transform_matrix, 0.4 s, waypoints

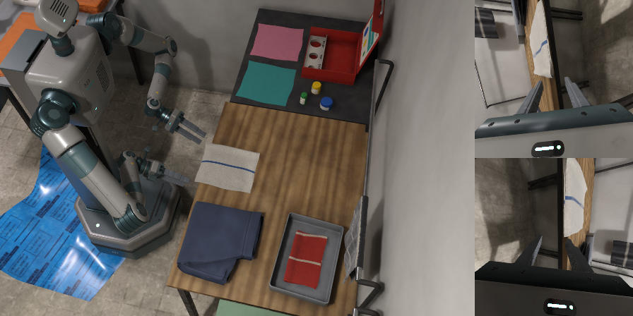R 449 -116 785, 87 7 -48, 49 -17 86, 63. L 463 110 807, 90 -21 -39, -40 0 -92, 58. Base. Camera 920 -982 2436, -14 53 -84, 98 22 -2
right matrix: 0.018 0.488 0.873 0.449 0.983 -0.169 0.075 -0.116 0.184 0.856 -0.483 0.785; gripper: 0.063
left matrix: -0.189 -0.402 0.896 0.463 -0.979 0.003 -0.205 0.110 0.080 -0.916 -0.394 0.807; gripper: 0.058
base: 0.000 0.000 0.000

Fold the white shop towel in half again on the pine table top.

right matrix: -0.198 0.181 0.963 0.461 0.979 -0.005 0.202 -0.108 0.041 0.983 -0.176 0.788
left matrix: -0.204 -0.119 0.972 0.461 -0.979 0.002 -0.206 0.091 0.023 -0.993 -0.117 0.796; gripper: 0.061
